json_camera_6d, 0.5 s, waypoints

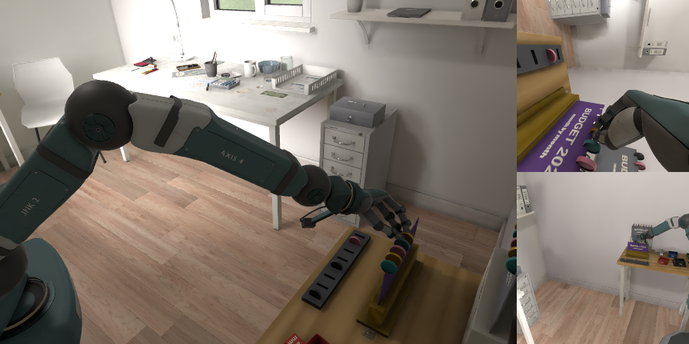R 289 125 724, 67 74 0, 57 -52 64, 0, tips 14 38 124, 21 53 126, 4 54 125. Base. Camera 659, -5 -85 -52
{"arm": {"position": [0.289, 0.125, 0.724], "rotation": [-0.470, 0.433, 0.769, 0.569, -0.517, 0.639], "gripper": 0.000, "thumb": [0.014, 0.038, 0.124], "index": [0.021, 0.053, 0.126], "middle": [0.004, 0.054, 0.125]}, "base": [0.000, 0.000, 0.000]}

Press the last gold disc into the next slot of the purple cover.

{"arm": {"position": [0.289, 0.124, 0.725], "rotation": [-0.473, 0.431, 0.769, 0.569, -0.517, 0.640], "gripper": 0.007, "thumb": [0.014, 0.035, 0.124], "index": [0.020, 0.056, 0.126], "middle": [0.004, 0.057, 0.125]}, "base": [0.000, 0.000, 0.000]}
